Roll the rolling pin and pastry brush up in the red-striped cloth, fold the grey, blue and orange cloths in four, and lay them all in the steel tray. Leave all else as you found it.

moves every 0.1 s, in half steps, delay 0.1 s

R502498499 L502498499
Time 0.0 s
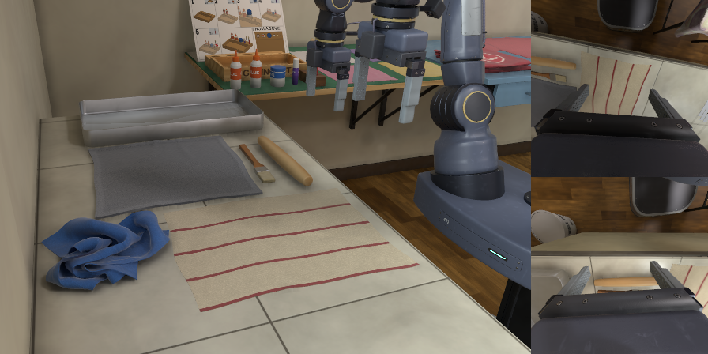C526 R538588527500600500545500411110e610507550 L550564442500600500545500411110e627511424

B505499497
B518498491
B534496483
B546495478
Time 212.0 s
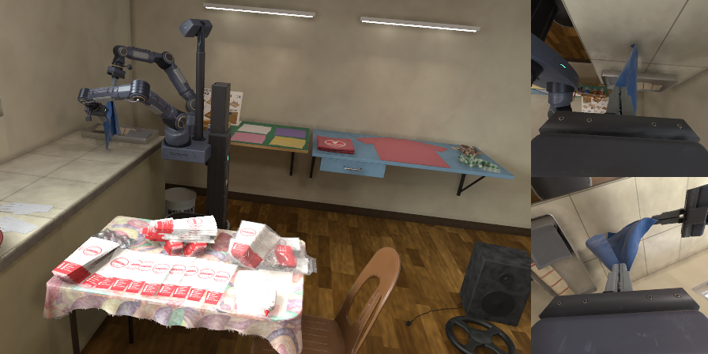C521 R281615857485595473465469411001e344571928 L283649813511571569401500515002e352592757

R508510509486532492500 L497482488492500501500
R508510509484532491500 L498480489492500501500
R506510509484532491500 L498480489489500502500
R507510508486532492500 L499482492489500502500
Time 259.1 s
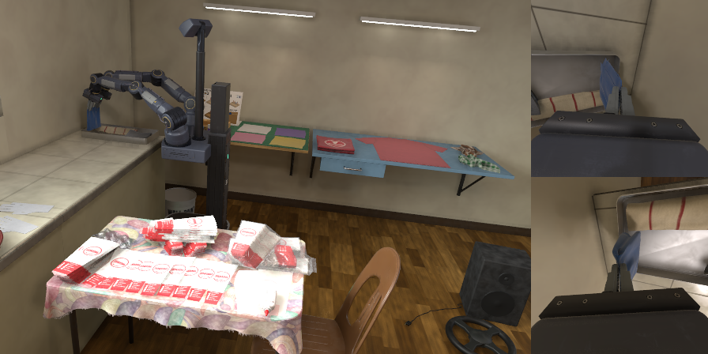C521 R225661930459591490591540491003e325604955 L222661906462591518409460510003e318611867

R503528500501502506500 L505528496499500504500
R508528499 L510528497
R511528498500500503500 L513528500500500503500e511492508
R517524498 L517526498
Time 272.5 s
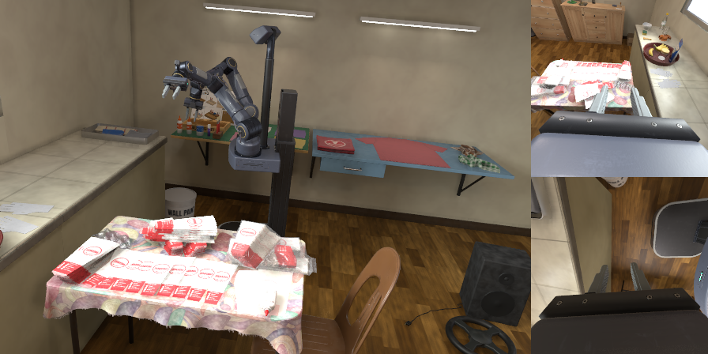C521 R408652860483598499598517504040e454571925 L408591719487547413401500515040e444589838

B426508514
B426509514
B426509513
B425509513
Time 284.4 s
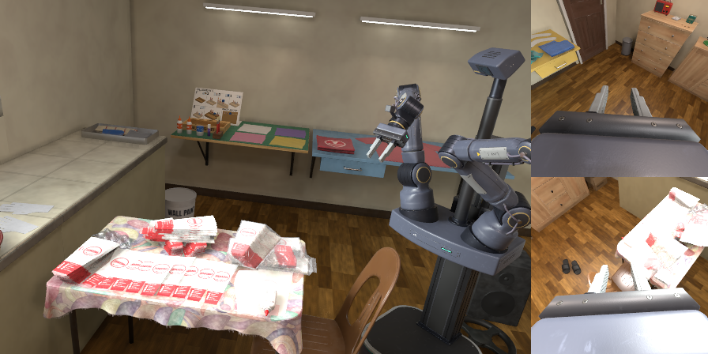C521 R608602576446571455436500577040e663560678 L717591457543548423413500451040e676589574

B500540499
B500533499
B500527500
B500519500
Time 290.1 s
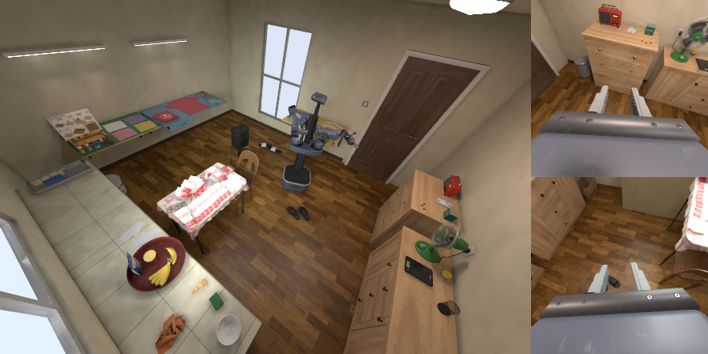C546 R634788684486571431402500520040e615747797 L794777658582547467462500407040e690775725

B518559482
B519562480
B520565479
B520566480
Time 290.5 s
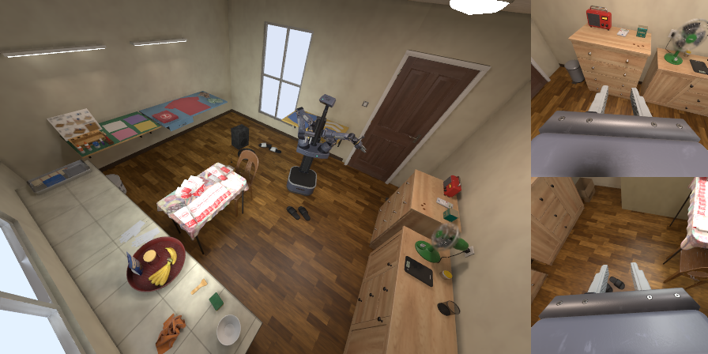C546 R655788672481571432404500527040e640747788 L813777636579547461456500410040e710775711

B520567479
B521569478
B522571478
B522571478
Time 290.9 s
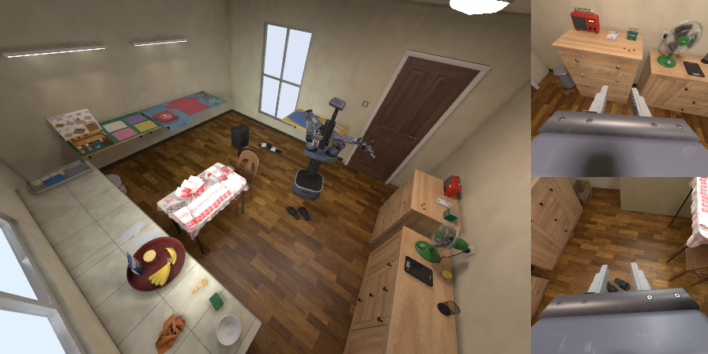C546 R672788662477571433405500532040e667747777 L828777616577547457451500413040e732775695

B521571478
B520568479
B521570479
B521567479
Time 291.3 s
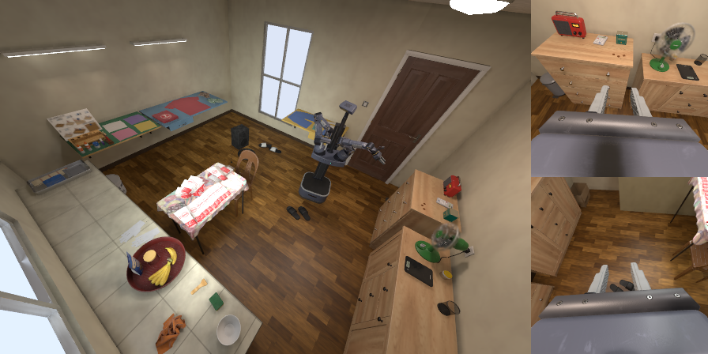C546 R692788648473571435408500539040e694747763 L844777592574547452445500416040e753775677

B520564480
B519563480
B517559482
B517557483
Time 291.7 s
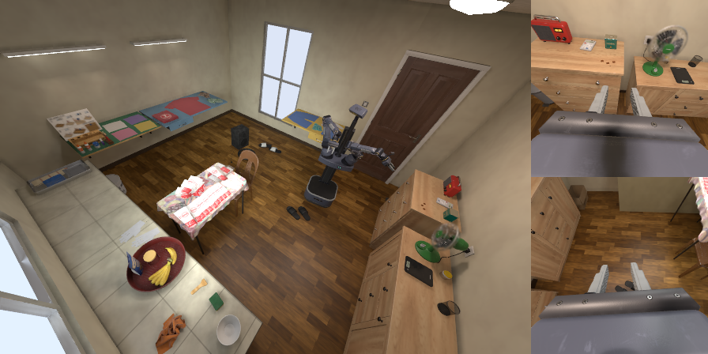C546 R710788632468571437410500545040e717747749 L858777567570547447440500420040e771775660

B516553484
B515549484
B513544486
B511539488
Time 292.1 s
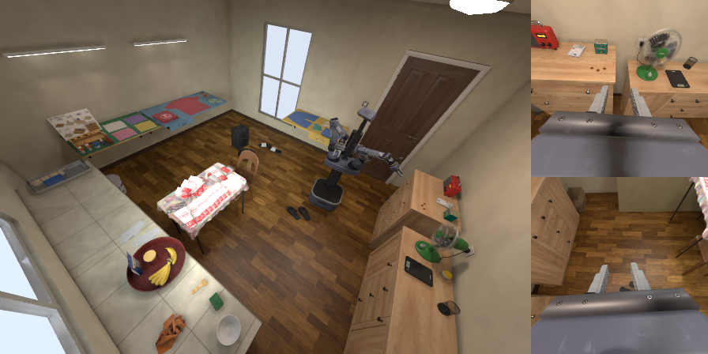C546 R720788622466571438412500548040e734747737 L866778551568548444437500423040e785775646

B510534490
B509529491
B507525492
B505518494
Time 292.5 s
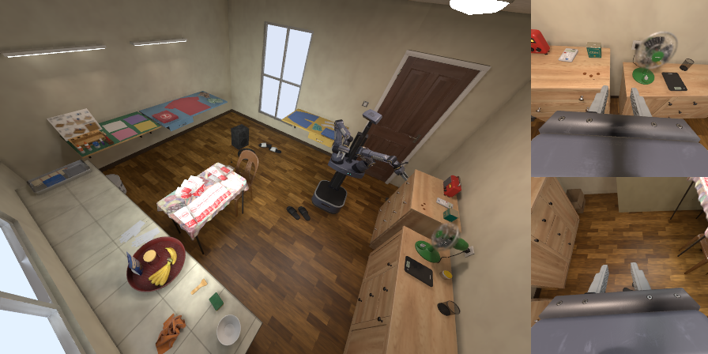C546 R728788615464571439414500551040e745747729 L871778540567548443435500424040e792775637

B504512496
B502507498
B501503499
B504504499
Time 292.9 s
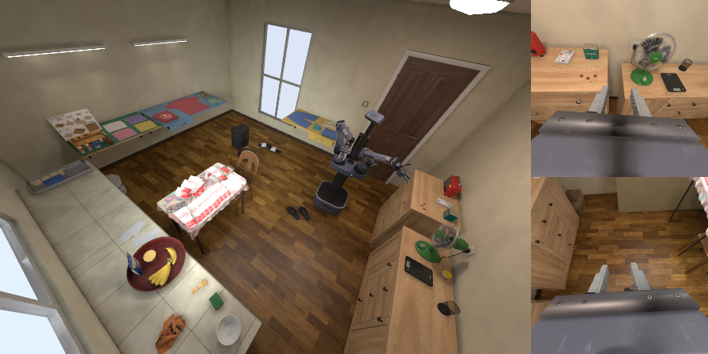C546 R730788613464571439414500551040e748747727 L872777537566548442434500425040e795775634

B510508497
B515512494
B521517492
B526521491
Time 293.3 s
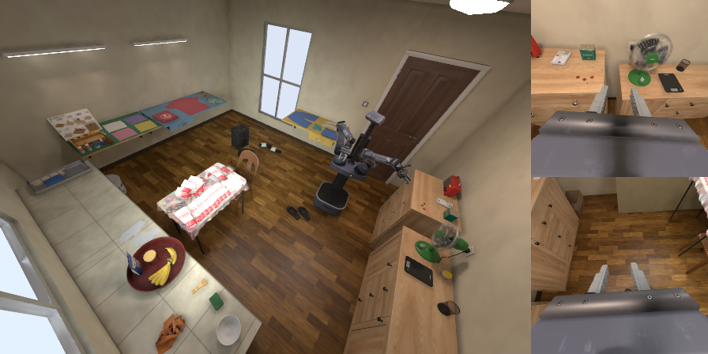C546 R729788607463571440415500553040e749747720 L870777529565547441433500426040e795775627

B531525489
B535528487
B539532485
B542535484
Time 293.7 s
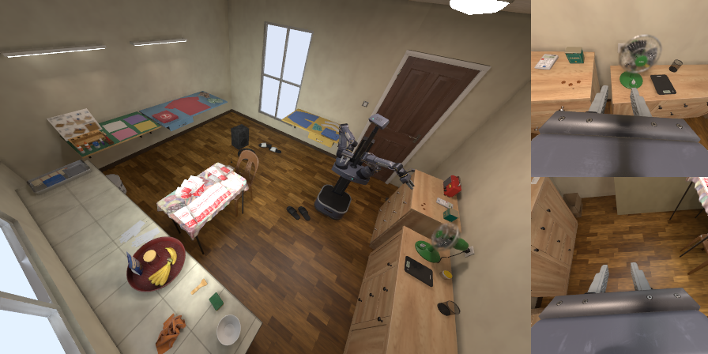C546 R728788591461571441417500556040e753747704 L866777508563547438430500429040e795775609

B546538483
B548539482
B552542481
B554544480
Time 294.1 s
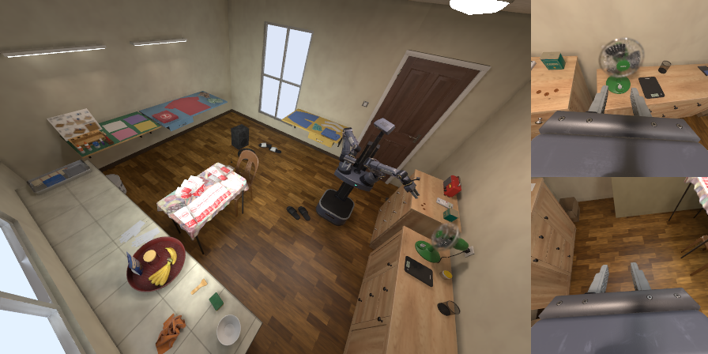C546 R726788570457571443420500560040e757747681 L860777479559547435426500433040e793775583

B555544480
B556544480
B558546479
B556545479
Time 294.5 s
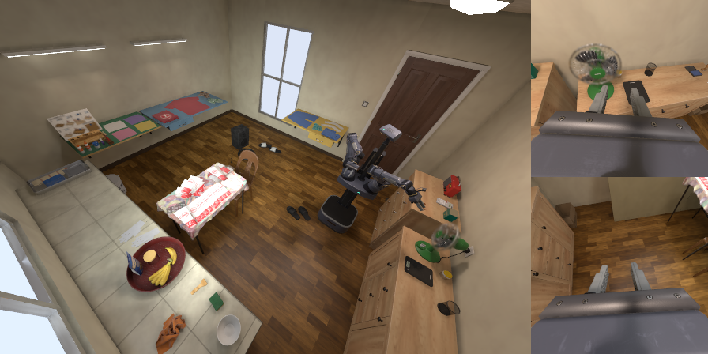C546 R722788545454571446424500565040e760747654 L850777445555547431422500437040e790775554

B555544480
B555544480
B553543480
B550540481
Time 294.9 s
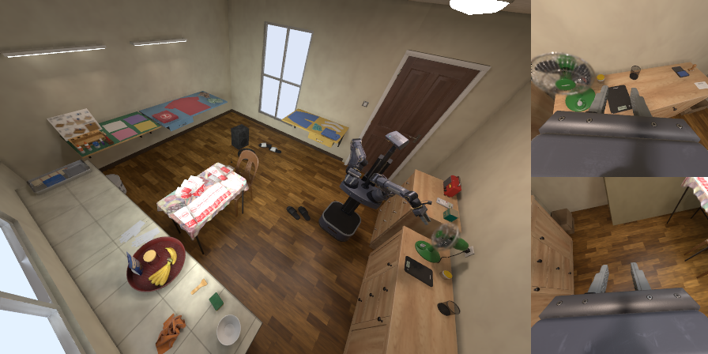C546 R716788518450571450429500570040e761747627 L837777410550548428418500443040e785775526

B546538483
B543535484
B541533485
B536529487
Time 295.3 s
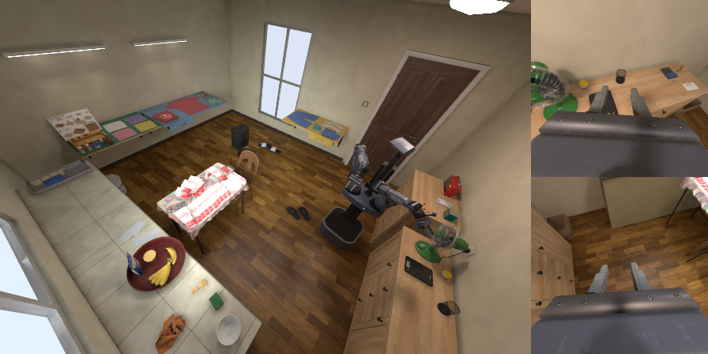C546 R711788500448571452432500574040e761747606 L826777386547548426415500447040e780775504

B532527488
B527522490
B522518492
B517514494
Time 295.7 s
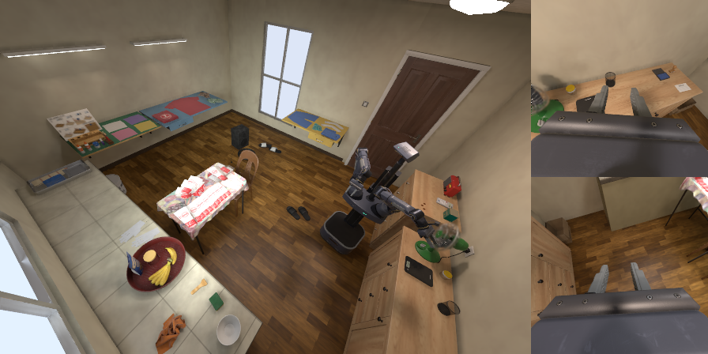C546 R708788488447571454434500575040e761747592 L820777371545548424414500449040e776775489

B511509496
B506505497
B503501499
B505498500
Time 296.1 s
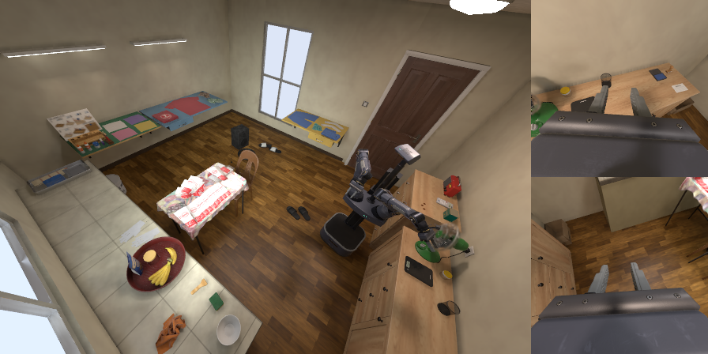C546 R707788486446571454435500576040e760747589 L818777369544547424414500450040e775775485

B510496501
B515494502
B521491503
B526488503
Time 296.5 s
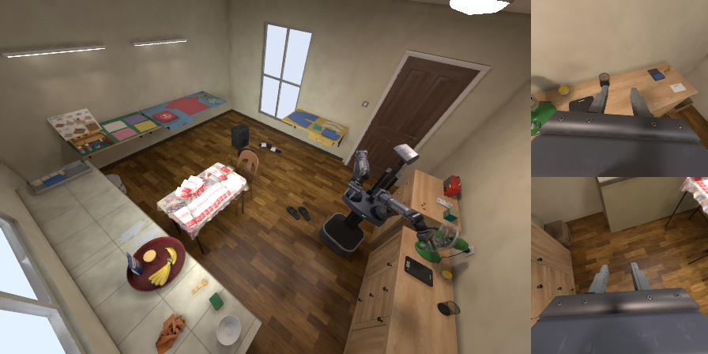C546 R701788484447571454434500576040e753747586 L813777367545548424414500449040e769775483

B531487503
B535485503
B540483504
B544481505
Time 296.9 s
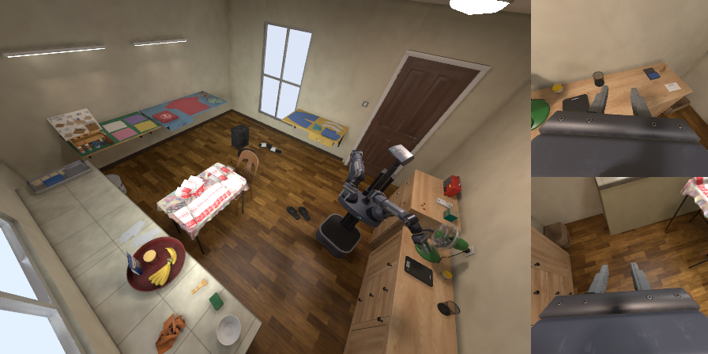C546 R686788477447571453434500575040e737747581 L799777362545547425414500448040e754775477

B547480505
B552478505
B555477506
B558475506
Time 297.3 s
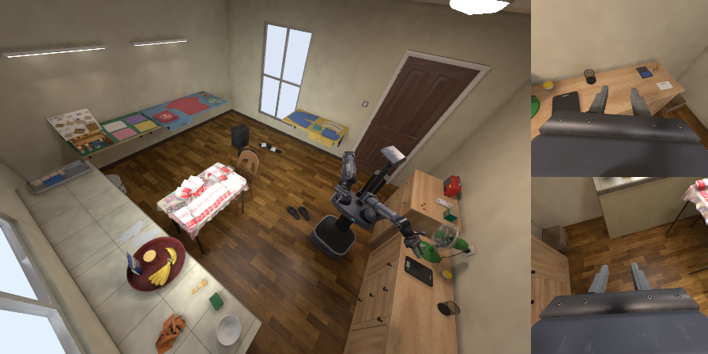C546 R661788466448571452432500574040e714747572 L776777353547547426415500447040e732775469

B560474506
B563473506
B566473507
B565473507
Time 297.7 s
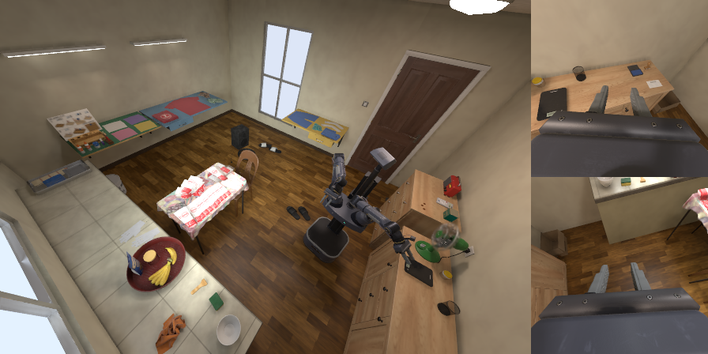C546 R633789454449571451431500572040e685747560 L750777342548547426416500445040e705775458

B566472507
B568471507
B568471507
B568471507
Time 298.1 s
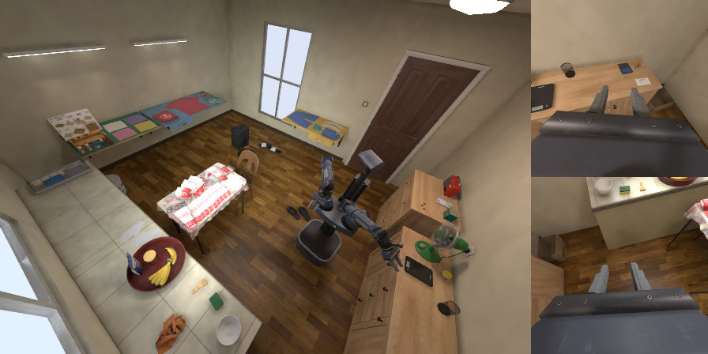C546 R605788440450571450429500571040e654747548 L724777331550547428418500443040e677775446

B568471507
B565473507
B566473507
B564473507
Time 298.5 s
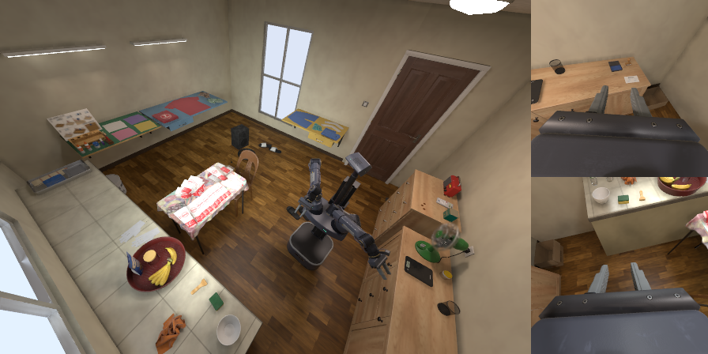C546 R577788426451571449428500569040e624747534 L699777319551547429419500442040e649775433

B560474506
B557476506
B555477506
B552478505
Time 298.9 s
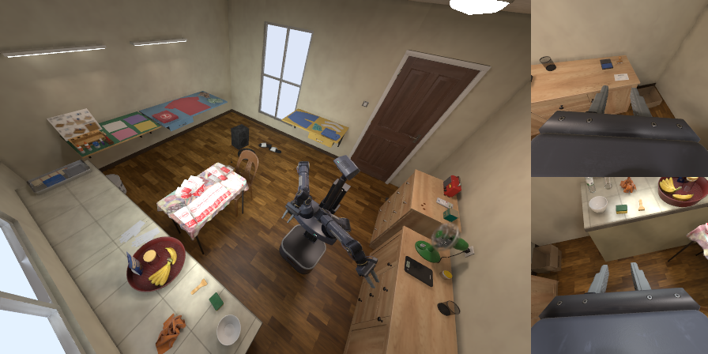C546 R556788415452571448427500568040e598747522 L680777310553547429420500440040e624775421

B549479505
B543481505
B541483504
B535485503
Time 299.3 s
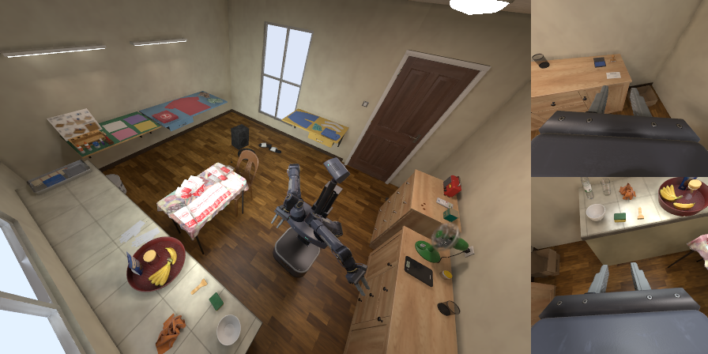C546 R537788404453571447426500567040e578747513 L662777302554547430421500439040e606775412

B530487503
B525489503
B522491502
B517493502
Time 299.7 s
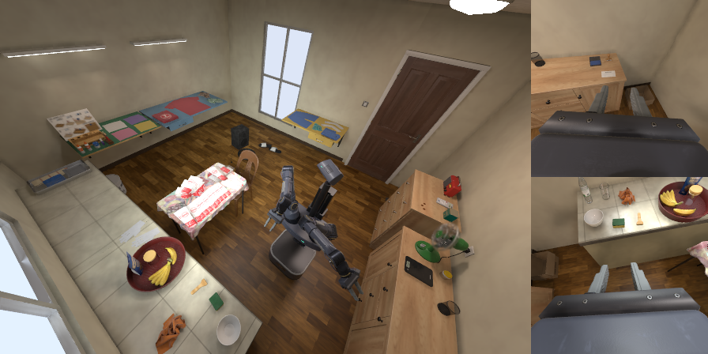C546 R527788398453571447425500566040e566747507 L652777297554547431421500439040e594775406

B511496501
B505498501
B503498501
B506496501
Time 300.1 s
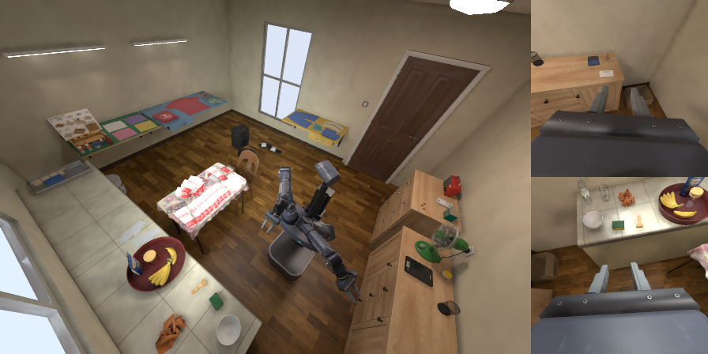C546 R524788396453571447425500566040e563747505 L650777295554547431421500438040e592775405

B512492502
B519488503
B526484504
B532480506
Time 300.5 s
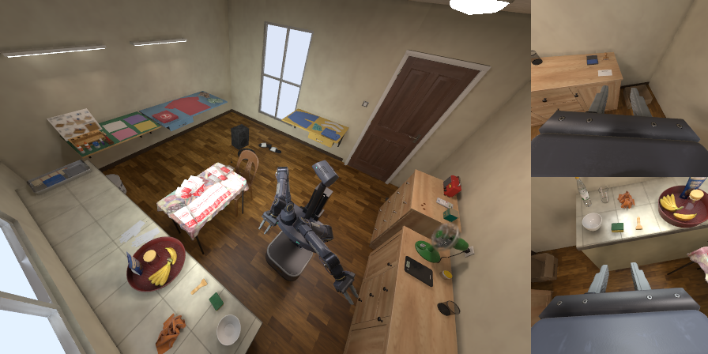C546 R516788393454571447424500566040e553747501 L643777293555548431422500438040e583775401

B536477507
B542474508
B546471508
B550469509
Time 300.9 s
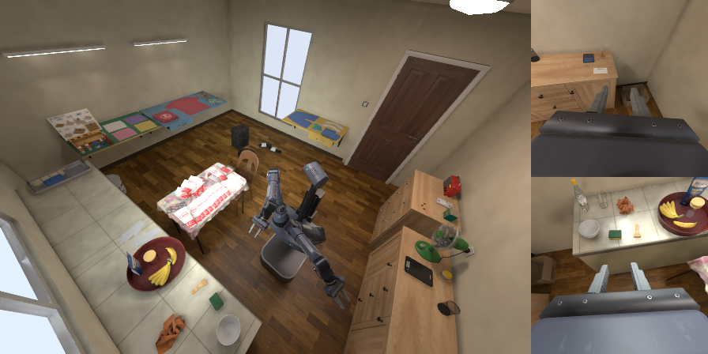C546 R497788384455571446423500564040e532747494 L626777287557547433423500436040e565775394

B554467509
B557465510
B558464510
B561462511
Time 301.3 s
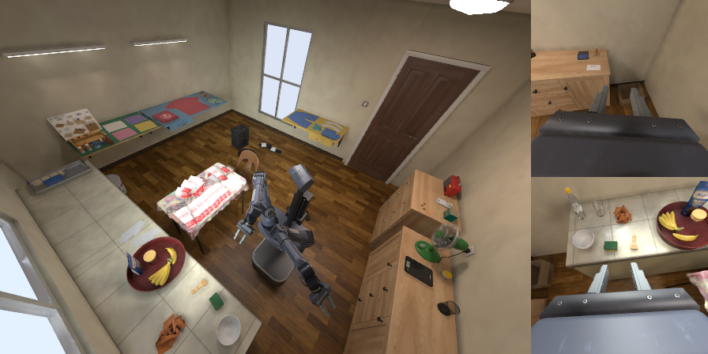C546 R472788371457571444421500561040e504747482 L604777278559548434425500434040e539775384

B560463511
B560463511
B561462511
B558464510
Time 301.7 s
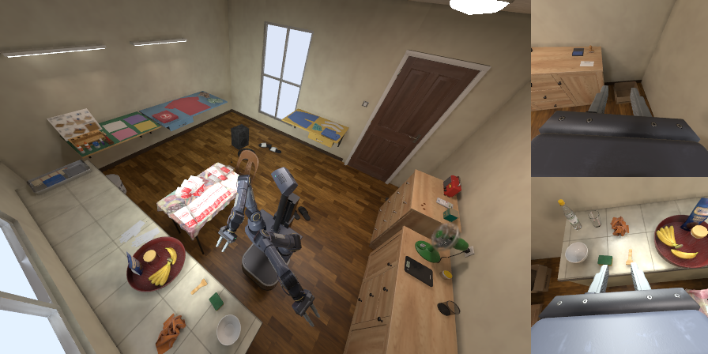C546 R445788357458571443419500559040e473747469 L580777268561547436428500431040e512775372

B556466510
B555466510
B550469509
B547471508
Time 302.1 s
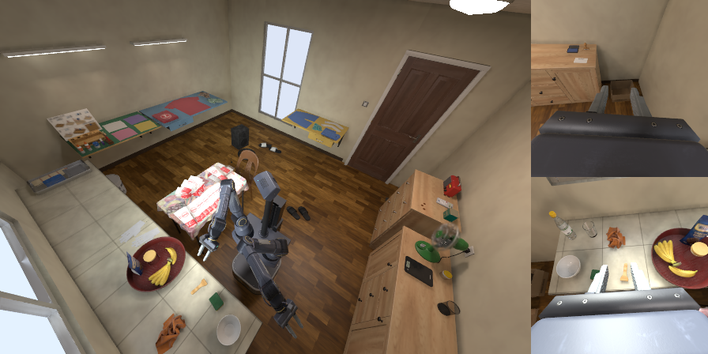C546 R422788343460571442417500556040e447747456 L560777259563547438430500429040e488775360

B542474507
B537477507
B532480506
B526484505
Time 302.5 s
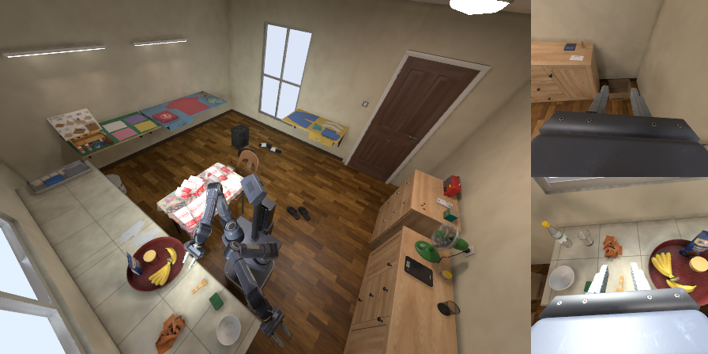C546 R404788333462571441416500555040e429747447 L544777251564547440431500427040e472775352

B520487504
B514491502
B508495501
hold
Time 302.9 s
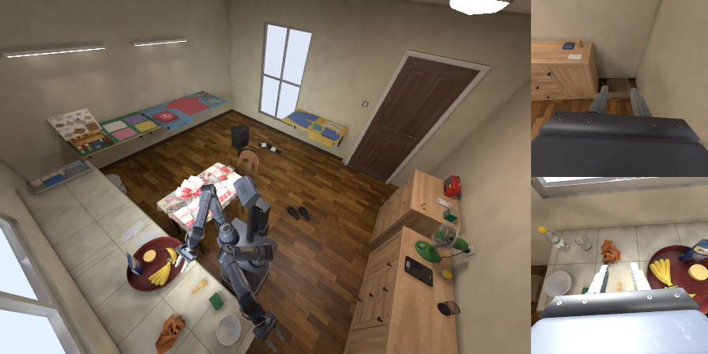C546 R399789329462571440416500554040e422747443 L539777249564547440432500427040e465775348

hold
hold
hold
hold
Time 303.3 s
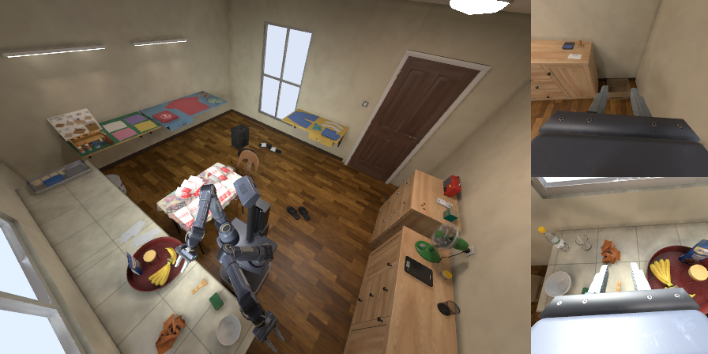C546 R400788329462571440416500554040e421747443 L540777249564547440432500427040e465775348

hold
hold
R494532487502496498500
R486564474504494499500
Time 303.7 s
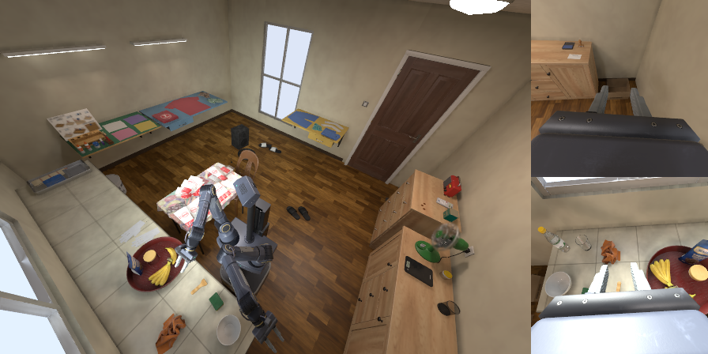C546 R399791328463571440415500553040e420747441 L540777249564547440432500427040e465775348

R483578467507492497500
R485578467505492497500
R485576467504492499500
R485576467504492499500
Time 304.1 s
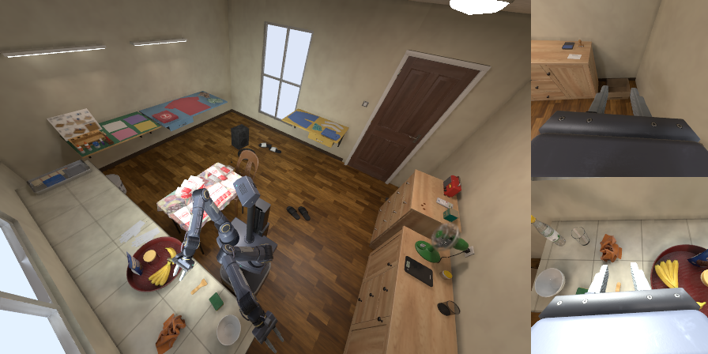C546 R395808321467574442412499548040e408750432 L539777249564547440432500427040e465775348

R484574469505492497500
R482576469507492497500
R482574469506492499500
R483574467504492499500
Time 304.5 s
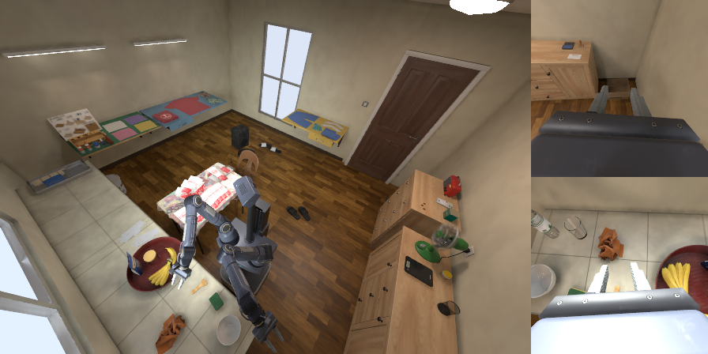C546 R391825313473578443410499543040e398755421 L539777249564547440432500427040e465775348

R485574467505494497500
R484574469505494497500e455542447
R484574469504492499500
R480576469504492499500
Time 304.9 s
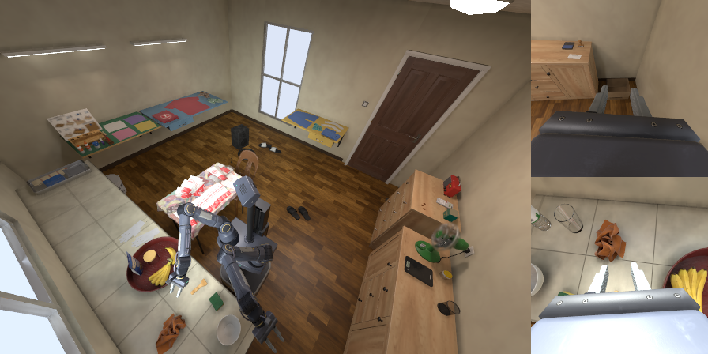C546 R387842306477580445407500538040e389764409 L540777249564547440432500427040e465775348

R484574469507492497500
R482574469507492497500
R483574467504492499500
R484568471504494499500
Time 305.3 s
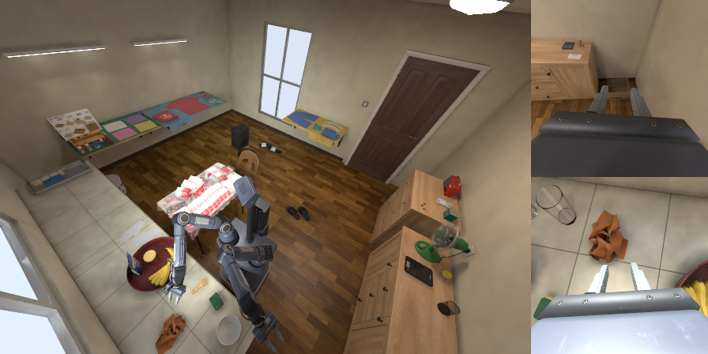C546 R382861298483583448405500531040e382774399 L539777249564547440432500427040e465775348

R492544483502496498500
hold
hold
hold
